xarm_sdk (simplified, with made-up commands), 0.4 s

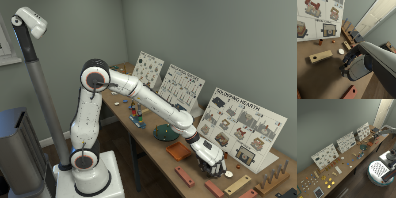R 594 -136 45, 1 0 -100, 70 -71 0, 30, tips 21 41 176, 34 92 178, 9 92 177, -14 57 93, -30 55 85. Base. Camera 153 -734 827, 24 85 -48, 95 -30 -7
arm.set_servo_cartesian([593.9, -135.9, 45.0, 179.8, -0.4, 44.6])
arm.set_gripper_position(185)
arm.move_thumb(20.8, 41.1, 176.2)
arm.move_index(33.7, 92.2, 178.3)
arm.move_middle(9.2, 92.1, 177.4)
arm.move_ring(-13.8, 57.2, 93.5)
arm.move_little(-29.9, 55.3, 85.0)
base.move(0.0, 0.0, 0.0)

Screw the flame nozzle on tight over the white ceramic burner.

arm.set_servo_cartesian([593.8, -135.4, 44.9, 179.7, -0.4, 44.6])
arm.set_gripper_position(135)
arm.move_thumb(20.8, 45.1, 177.2)
arm.move_index(33.7, 86.2, 178.3)
arm.move_middle(9.2, 88.1, 178.4)
arm.move_ring(-13.8, 57.3, 93.3)
arm.move_little(-29.5, 55.3, 85.0)
base.move(0.2, -0.1, 0.0)
